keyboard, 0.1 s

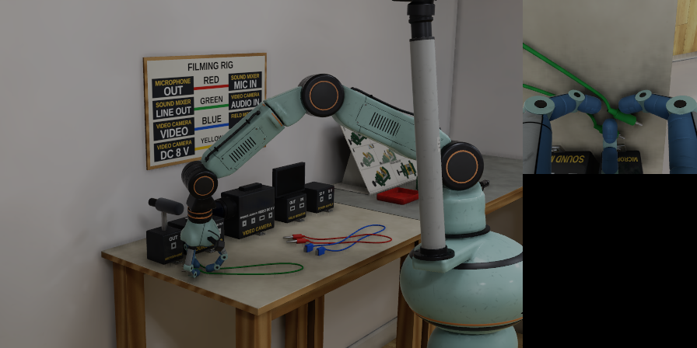R -149 598 1585, -2 98 19, -100 0 -10, 23, tips 0 -20 133, 17 10 133, -17 10 133. Base. Camera 603, 0 21 98, 100 0 0

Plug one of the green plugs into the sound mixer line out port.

> f1 x1
